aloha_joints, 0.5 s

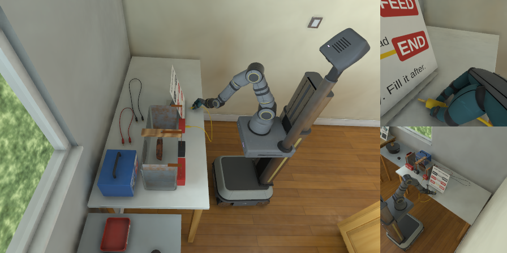R joints 20 24 -2 133 29 -31 44, 474 -199 831, 66 9 -74, 11 -99 -2, 1, tips 13 29 104, 14 49 105, 5 37 56. Torso joints 492. Base. Camera 622 895 1906, -8 -65 -76, -100 5 7
[0.355, 0.423, -0.038, 2.318, 0.512, -0.542, 0.775, 0.02, 0.013, 0.029, 0.104, 0.014, 0.049, 0.105, 0.005, 0.037, 0.056, 0.492, 0.000, 0.000, 0.000]

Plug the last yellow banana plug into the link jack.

[0.346, 0.391, -0.046, 2.323, 0.533, -0.517, 0.752, 0.00, 0.014, 0.040, 0.100, 0.016, 0.038, 0.101, 0.005, 0.038, 0.053, 0.492, 0.000, 0.000, 0.000]
